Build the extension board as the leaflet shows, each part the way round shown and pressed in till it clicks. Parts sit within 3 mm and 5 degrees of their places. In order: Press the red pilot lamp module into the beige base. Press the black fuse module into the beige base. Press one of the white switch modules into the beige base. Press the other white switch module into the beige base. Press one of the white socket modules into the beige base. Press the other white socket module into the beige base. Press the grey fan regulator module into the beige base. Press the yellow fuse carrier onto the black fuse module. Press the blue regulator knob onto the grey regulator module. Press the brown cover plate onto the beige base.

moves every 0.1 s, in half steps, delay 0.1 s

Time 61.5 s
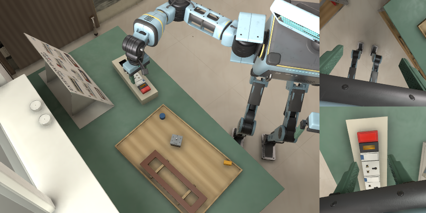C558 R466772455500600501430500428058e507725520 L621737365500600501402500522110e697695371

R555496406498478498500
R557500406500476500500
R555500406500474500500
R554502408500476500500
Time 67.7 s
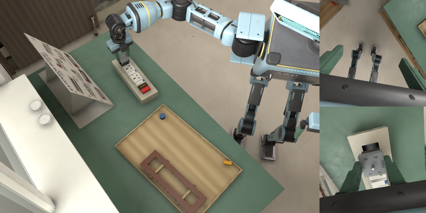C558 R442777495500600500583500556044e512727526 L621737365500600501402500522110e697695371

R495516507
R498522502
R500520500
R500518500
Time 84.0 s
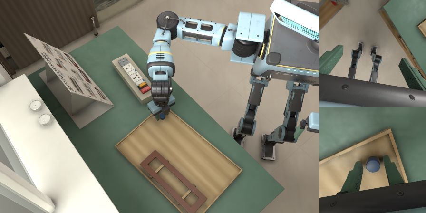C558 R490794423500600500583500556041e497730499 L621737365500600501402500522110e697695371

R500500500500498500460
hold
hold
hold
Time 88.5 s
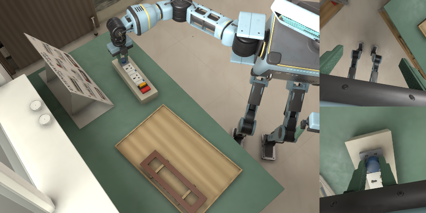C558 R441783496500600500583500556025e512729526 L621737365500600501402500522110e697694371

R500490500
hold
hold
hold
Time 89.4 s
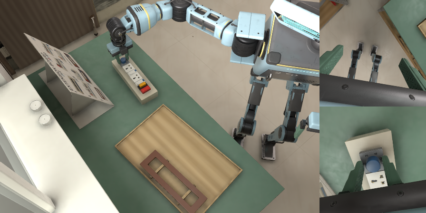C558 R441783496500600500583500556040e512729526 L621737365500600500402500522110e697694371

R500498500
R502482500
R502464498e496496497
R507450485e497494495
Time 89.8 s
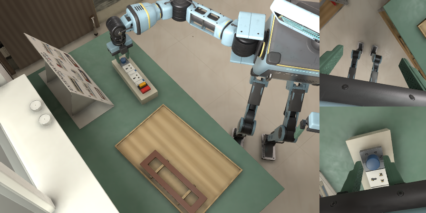C558 R441779496500600500583500556040e512728526 L621737365500600501402500522110e697695371

R512442466500498500540e495488493
R522448441500498500540e490488488
R532458418500498500540e485492481
R536470407500498500540e484484477
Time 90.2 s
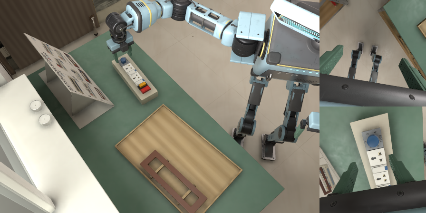C558 R446768483500600500582500557076e510726524 L621737365500600501402500522110e697695371

R536478407498498500530e486478477
R537484405498496498500e479486468
R537488405500496498500e478498464
R537490403500496500500e475506459
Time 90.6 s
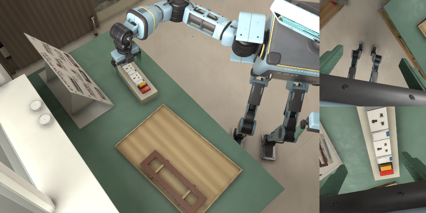C558 R454763462500600500581500559106e506723517 L621737365500600500402500522110e697695371

R539492403498496500500e473510455
R539494403498496500500
R539496403500496500500
R539498403500496500500
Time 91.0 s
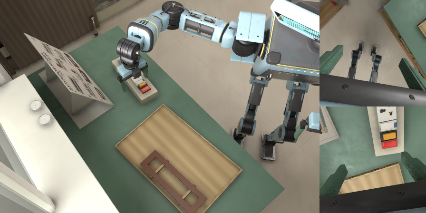C558 R463762441500600500579500561106e500724506 L621737365500600501402500522110e697694371

R539498403500496500500
R539498403500496500500
R539500405498496498500
R539500403498496498500
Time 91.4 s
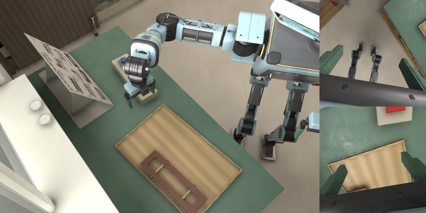C558 R471761419500600500577500564106e495727490 L621737365500600500402500522110e697694371

R537500405500496500500
R539502403500496502500
R539502403500496500500
R539502403500496500500e505506412
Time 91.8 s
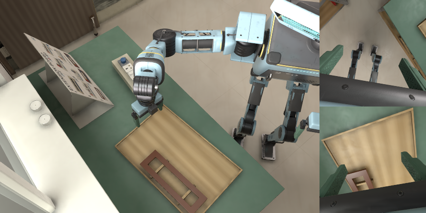C558 R479761398500600500575499566106e493731470 L621737365500600500402500522110e697694371

R539502403498496500500
R539502403498496500500
R539506405500496500500
R539508405500496502500
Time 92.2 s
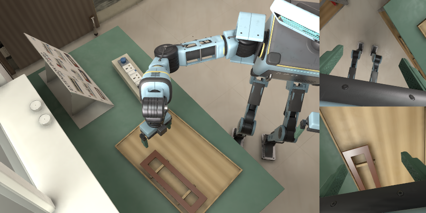C558 R488762377501600500573499568106e497732449 L621737365500600500402500522110e697695371

R539508405500496502500
R539510405
R538514409498498500500
R532518422498496500500
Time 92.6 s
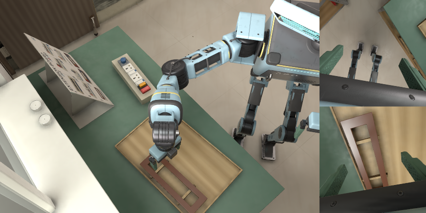C558 R496764356501600500572499570106e506731429 L621737365500600500402500522110e697695371

R525522439
R514526464
R504528487
R500518498
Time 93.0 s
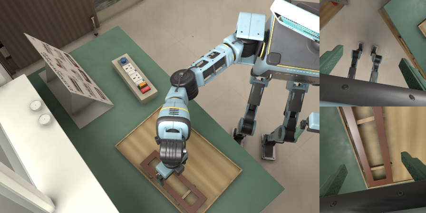C558 R500769347500600500571500571106e512732421 L621737365500600500402500522110e697695371

hold
hold
R500500500
R498506500
R498530502
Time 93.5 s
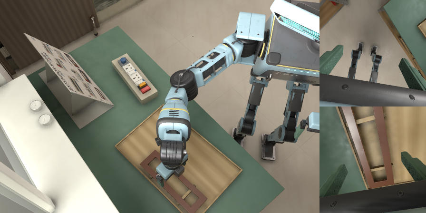C558 R500770347500600500571500571106e512733421 L621737365500600501402500522110e697695371

R498558502
R496570501
R495570503
R497556504
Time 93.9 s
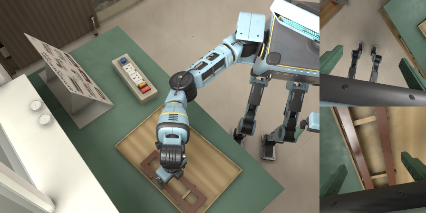C558 R499782347500600500571500571106e511739423 L621737365500600501402500522110e697695371

R500542502
R500526500
R500516500
hold
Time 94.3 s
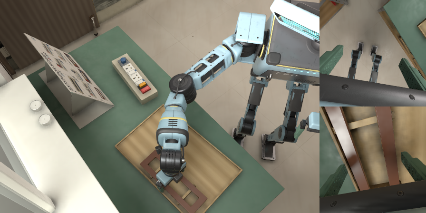C558 R499791347501600500571500571106e511742423 L621737365500600501402500522110e697695371

hold
R500498500500500500460
R500498500500500500460
R500500500500500500460
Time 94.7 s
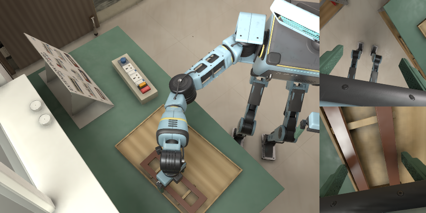C558 R499791347501600500571500571096e511742423 L621737365500600501402500522110e697695371

R500500500500500500460
R500498500500500500490
R500482500500500500490
R500464502500500500490
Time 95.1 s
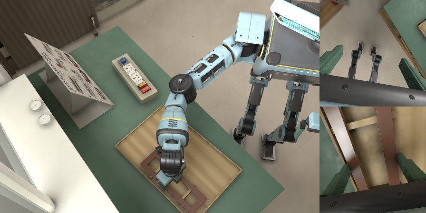C558 R499790347501600500571500571089e511741423 L621737365500600501402500522110e697695371

R496446511
R489436527
R481438553500502500500
R473450576500504500500
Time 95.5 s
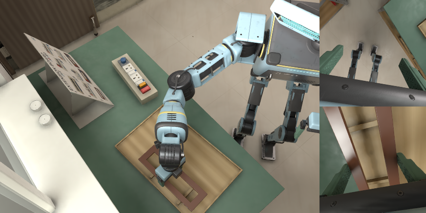C558 R498778352500600500571500571089e506737429 L621737365500600501402500522110e697695371

R466462590500504500500
R465472595
R465480595502504498500
R465486597502506498500
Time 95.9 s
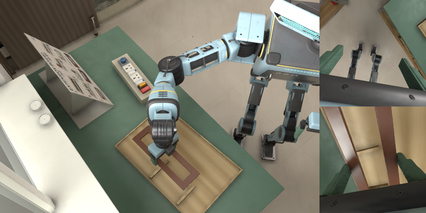C558 R490771372499600499573501569089e497735449 L621737365500600501402500522110e697695371

R465488597
R465490597500504500500
R465494599500506500500
R465494597
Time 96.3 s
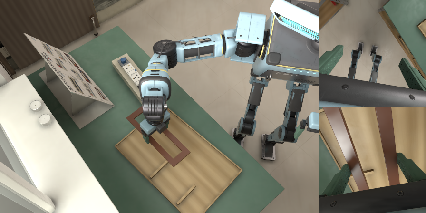C558 R483769394500600500575501566089e493733471 L621737365500600501402500522110e697695371

R465494597500504498500
R465496599500506500500
R465498599502506500500
R465498599502504500500e518480584
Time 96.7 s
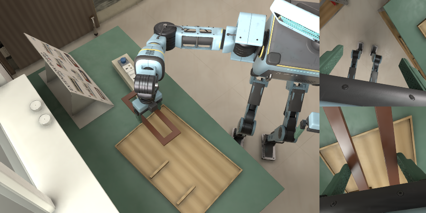C558 R475768415500600499578501563089e495727491 L621737365500600501402500522110e697695371

R465498597500504500500e523484581
R465500599500506500500
R467502600
R465502599502504500500
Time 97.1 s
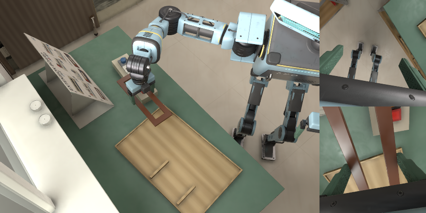C558 R468768437500600500580500560089e501723509 L621737365500600501402500522110e697695371

R465502597500504500500e531492558
R465504597500504500500
R465508599500504500500
R467512596502504500500
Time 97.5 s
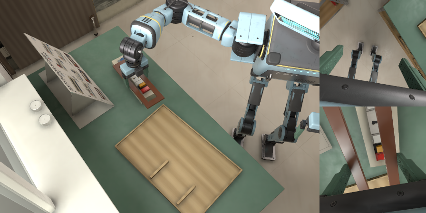C558 R460769459500600499582500558089e509721521 L621737365500600501402500522110e697695371

R472518580e521500530
R479524561
R488528532
R496528511
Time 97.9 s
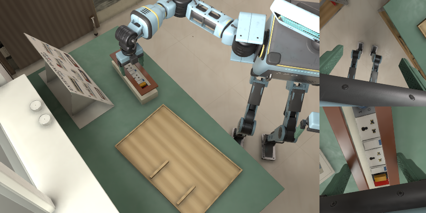C558 R455774475500600500582500557089e513721526 L621737365500600500402500522110e697695371

R498516500
R500504500
hold
hold
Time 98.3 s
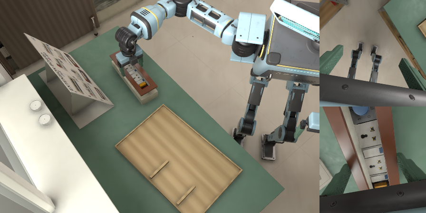C558 R454777476500600500582500557089e513721526 L621737365500600501402500522110e697695371

R502510500500502500500
R502522502
R502524502500502500500
R500518500
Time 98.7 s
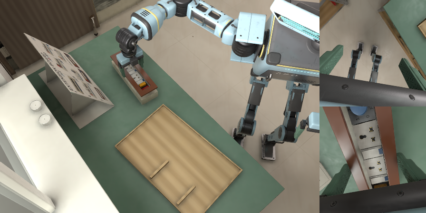C558 R455780476500600500583500556089e513721527 L621737365500600501402500522110e697695371

R500516500
R500518500
R500520500e498510500
R500520500
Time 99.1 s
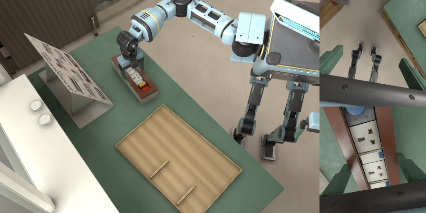C558 R455784476500600500583500556089e512723526 L621737365500600501402500522110e697694371

R500522500
R500528500
R500532500
R500536500
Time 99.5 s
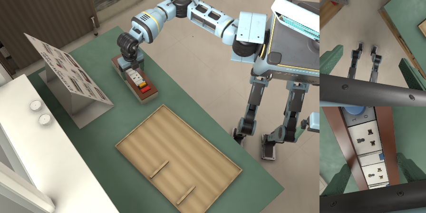C558 R455785476499600501583500555089e512723526 L622737365500600501402500522110e697694371

hold
R500534500
R500524500
R500516500
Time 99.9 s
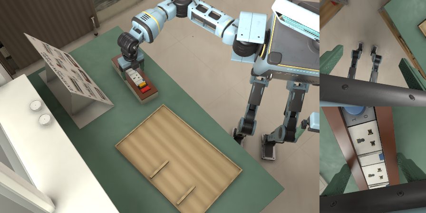C558 R455785476499600500583501555089e512723526 L622737365500600501402500522110e697695370

R500508500
R500500500
hold
hold
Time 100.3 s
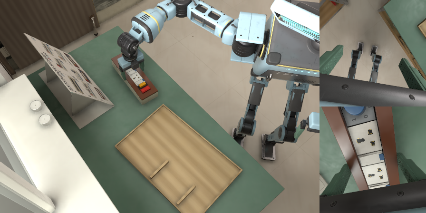C558 R455785476500600500583500555089e512722526 L621737365500600501402500522110e697695371

hold
R500496500
R498490502
hold
R500498502
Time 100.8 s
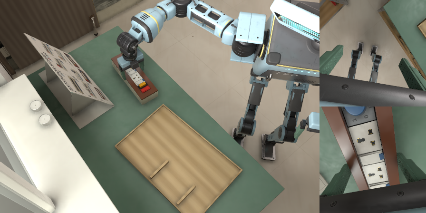C558 R454784476500600500583500556089e512722526 L621737365500600500402500522110e697694371

R500506502
R500514502e498512500
R500516500e498512500
R500518500
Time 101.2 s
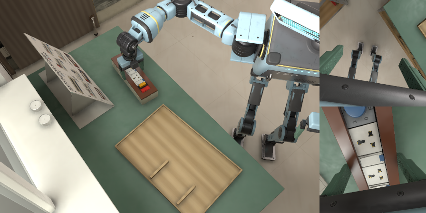C558 R454786476500600499583500555089e513724527 L621737365500600501402500522110e697695371

R500522500
R500524500
R500526500
R500522500
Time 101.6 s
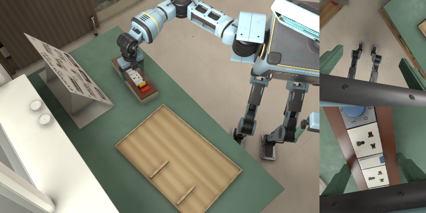C558 R454787476500600499583501555089e512723526 L621737365500600500402500522110e697694371

R500512500
R500502500
R500494500
R500488500
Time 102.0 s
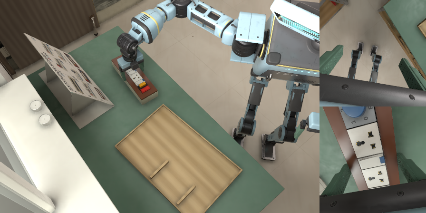C558 R454787476500600500583500555089e513723527 L621737365500600501402500522110e697695371

R500486500
hold
hold
hold
R500500500
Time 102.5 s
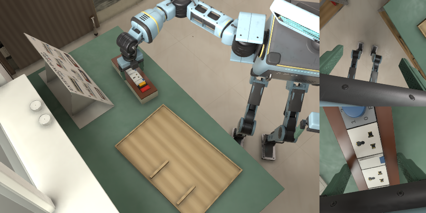C558 R454786477500600500583500555089e512723527 L621737365500600500402500522110e697694371

R502506500500500500514
hold
R500498498
hold
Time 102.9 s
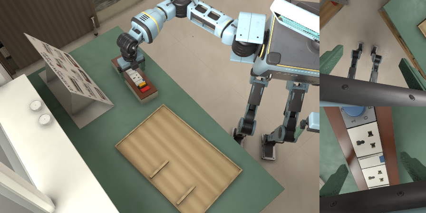C558 R454787476500600500583500555103e512723526 L621737365500600500402500522110e697694371

R500498500
R502484500
R502464500
R500444500e504494503
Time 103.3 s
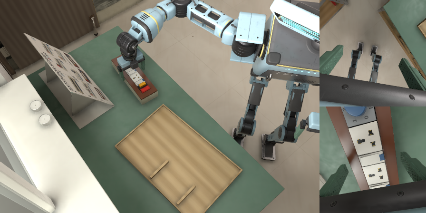C558 R454783476500600500583500555103e513722527 L621737365500600501402500522110e697695371

R500428500e498496498
R500418500e500490498
R500416498e497486493
R500424498e497478491
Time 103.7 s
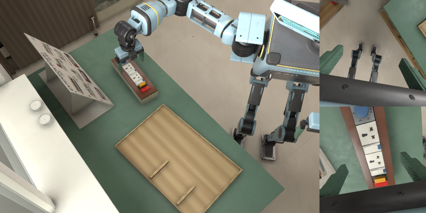C558 R454765476500600500583500556103e513720526 L621737365500600500402500522110e697695371

R500438500e498466489
R500458500e501466492
R500472500e501476494
Re502488498
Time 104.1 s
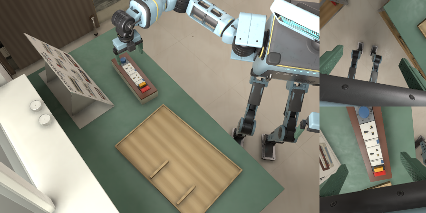C558 R454755476500600500583500556103e513713525 L621737365500600501402500522110e697695371

R498498500
hold
R500500500
hold
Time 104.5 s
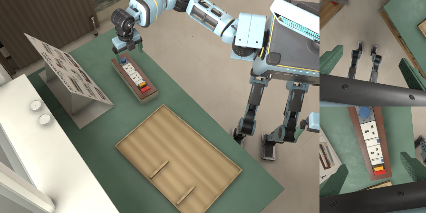C558 R454754476500600500583500556103e513713524 L621737365500600501402500522110e697695371

hold
hold
hold
hold
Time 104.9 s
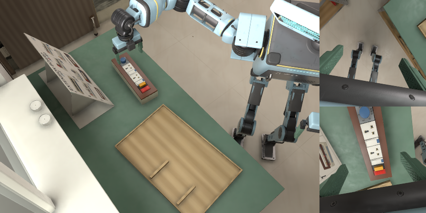C558 R454754476500600500583500556103e513713524 L621737365500600500402500522110e697695371

hold
hold
hold
hold
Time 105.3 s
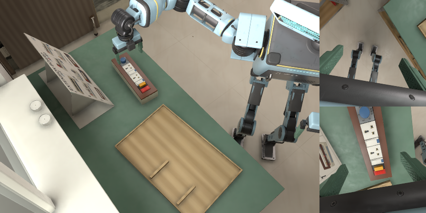C558 R454754476500600500583500556103e513713524 L621737365500600500402500522110e697695371

done
